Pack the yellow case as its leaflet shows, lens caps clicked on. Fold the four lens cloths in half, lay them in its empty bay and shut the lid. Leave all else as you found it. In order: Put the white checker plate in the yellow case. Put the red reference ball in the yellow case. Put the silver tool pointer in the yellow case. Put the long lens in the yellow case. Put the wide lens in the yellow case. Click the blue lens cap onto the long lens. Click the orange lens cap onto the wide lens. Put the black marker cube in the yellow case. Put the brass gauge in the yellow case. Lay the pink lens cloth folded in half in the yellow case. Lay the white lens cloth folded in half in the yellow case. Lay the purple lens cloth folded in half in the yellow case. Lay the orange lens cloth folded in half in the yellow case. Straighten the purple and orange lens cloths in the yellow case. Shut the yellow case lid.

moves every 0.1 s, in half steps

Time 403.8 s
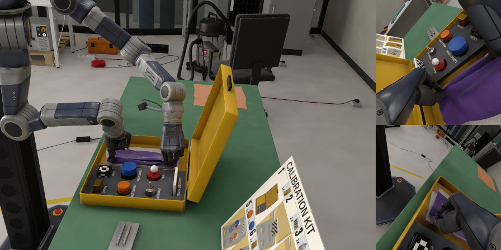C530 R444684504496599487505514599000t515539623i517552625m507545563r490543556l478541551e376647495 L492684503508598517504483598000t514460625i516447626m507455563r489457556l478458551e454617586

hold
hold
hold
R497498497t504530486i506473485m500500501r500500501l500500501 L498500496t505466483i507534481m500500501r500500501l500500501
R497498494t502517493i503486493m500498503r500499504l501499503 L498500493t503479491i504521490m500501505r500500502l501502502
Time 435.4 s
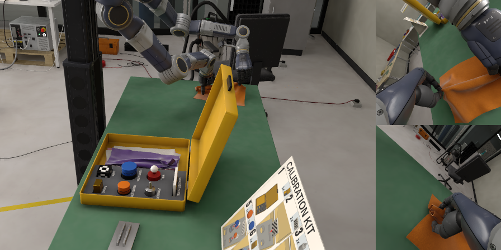C530 R527691663507600499506501600004t516534621i517562623m507544571r491540563l479540556e490627569 L571675658511599499506501600000t514455622i517446624m507455563r490457556l478458551e495620696

Rt500503500i500497500m500500497r500500497l500500498
Rt499498502i499503502m500500497r500500497l500500498
Rt499496502i499504502m500500497l500500498
Rm500500497r499501498l500501498
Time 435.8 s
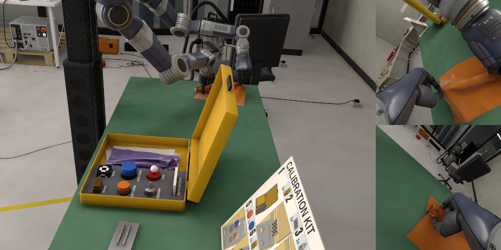C530 R527691663507600499506501600001t516535622i516559623m507544567r491540559l479540554e490627569 L571675658511599499506501600000t514455622i517446624m507455563r490457556l478458551e495620696

R499498499t500498501m500500499r499502499l500501500
Rt500498501i499503501m500500501r500501501l500500501
R499500499501500499500t500503500i500498500m500500503r500500502l500499502
R499500499504500498500t501510497i501491497m500500502r500500501l500500501
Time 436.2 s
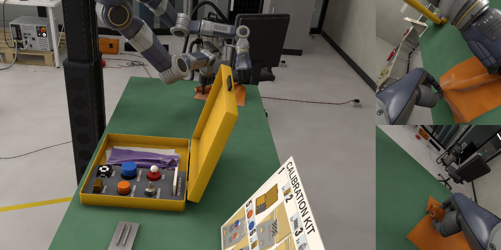C530 R527690663507600499506500600004t516533623i516561624m507544567r490541559l478540554e490628569 L571675658511599499506501600000t514455622i517446624m507455563r490457556l478458551e495620696

Rt502520493i503481493m499500500r500501499
R497498497t503527488i505475488m500500498r500501498l500501498
Rm500500497r500501498
Rt503525488i504477489r500501498l500501498
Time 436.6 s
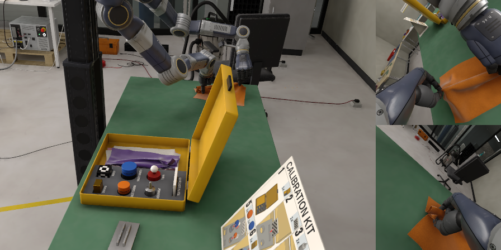C530 R528690663507600501506499600000t516540622i517555622m507544565r490542558l478541553e490628568 L571675658511599499506501600000t514455622i517446624m507455563r490457556l478458551e495620696

Rt503526487i505476488m500501498r500501498
Rt503527487i505475487m500501498l500500499
hold
Rt503528486i505474486
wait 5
R497496497 L497496500
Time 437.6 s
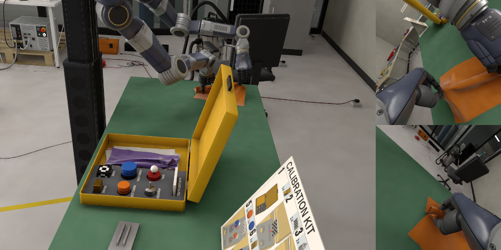C530 R528690663507600501506499600000t516540622i517555623m507545563r490543556l478541551e490628568 L571675658511599499506501600000t514455622i517446624m507455563r490457556l478458551e495620696

R497494497 L497492500
R496488496t504528486 L499488499
R494484497 L497486497
R493480496 L496482499e505488510
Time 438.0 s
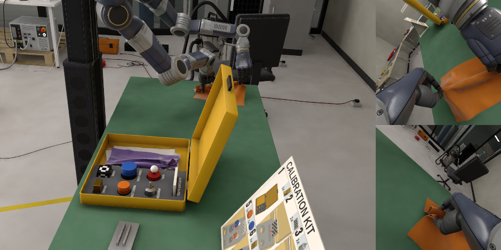C530 R527688663507600501506499600000t516540622i517555623m507545563r490543556l478541551e490628567 L571673658511599499506501600000t514455622i517446624m507455563r490457556l478458551e495619697

R494478495i505473486 L497480500e506488508
R494476495 L499480499
R494476495 L497480497
R494480495t504529485i506473485 L497482497
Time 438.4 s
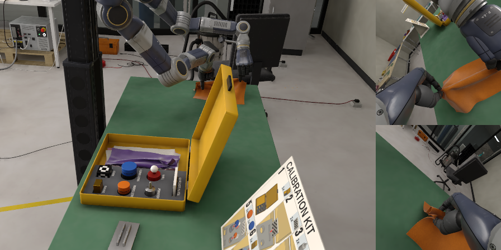C530 R526684662507600501506499600000t515540622i516555624m507545563r490543556l478541551e490629565 L570669658511599499506501600000t514455622i517446624m507455563r490457556l478458551e495618698

R496484496 L499484499
R494488497 L499488499
R496492499 L496492499
R497494497
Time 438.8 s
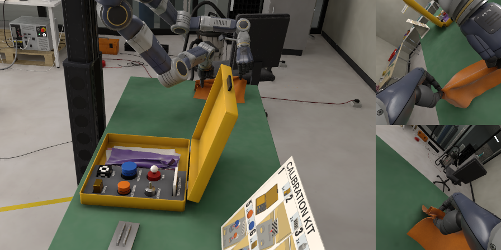C530 R526681661507600501506499600000t515540622i516555624m507545563r490543556l478541551e490629565 L571667658511599499506501600000t514455622i517446624m507455563r490457556l478458551e495617699

hold
L499498499
hold
hold
